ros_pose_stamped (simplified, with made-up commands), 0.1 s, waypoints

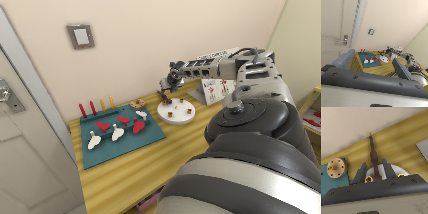R 427 -680 84, 47 -35 -81, -60 -80 0, 44. L 344 166 500, 45 -88 -17, -86 -48 20, 110. Base. Head -58 37. Camera 86 -73 488, 43 -68 -60, -84 -54 0
right_pose: {position: {x: 0.4274, y: -0.6795, z: 0.0835}, orientation: {x: 0.904, y: -0.299, z: 0.291, w: 0.096}}
right_gripper: {position: 0.0444}
left_pose: {position: {x: 0.3443, y: 0.1661, z: 0.4995}, orientation: {x: 0.690, y: -0.330, z: 0.512, w: 0.390}}
left_gripper: {position: 0.1100}
base: {forward: 0.0000, left: 0.0000, turn_left: 0.000}
head: {pan: -1.006, tilt: 0.638}

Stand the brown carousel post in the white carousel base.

right_pose: {position: {x: 0.4429, y: -0.6888, z: 0.0583}, orientation: {x: 0.903, y: -0.303, z: 0.291, w: 0.095}}
left_pose: {position: {x: 0.3451, y: 0.1654, z: 0.4991}, orientation: {x: 0.690, y: -0.330, z: 0.512, w: 0.390}}
base: {forward: -0.0001, left: -0.0001, turn_left: 0.000}
head: {pan: -0.989, tilt: 0.635}
